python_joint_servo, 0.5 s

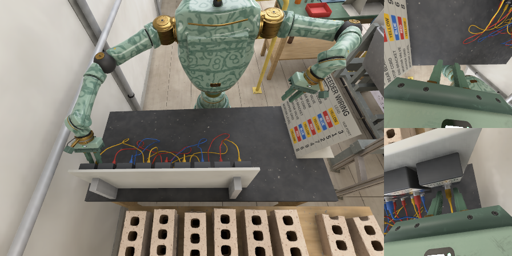R joints 86 62 -90 56 112 -60 8, 603 -564 200, 49 1 -87, 0 -100 -1, 26. L joints 89 77 -73 121 143 -106 76, 374 293 313, -1 -34 -94, -5 -94 34, 26. Torso joints 376. Base. Camera 893 -74 969, -51 -6 -86, 0 100 -7
right.servo_j([1.495, 1.088, -1.565, 0.976, 1.948, -1.056, 0.145])
right.gripper.move(0.026)
left.servo_j([1.561, 1.338, -1.273, 2.104, 2.489, -1.843, 1.321])
left.gripper.move(0.026)
torso.move(0.376)
base.move(0.000, 0.000, 0.000)

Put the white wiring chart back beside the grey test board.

right.servo_j([1.575, 1.377, -1.557, 1.441, 1.850, -1.156, 0.394])
right.gripper.move(0.066)
left.servo_j([1.561, 1.338, -1.273, 2.103, 2.489, -1.843, 1.319])
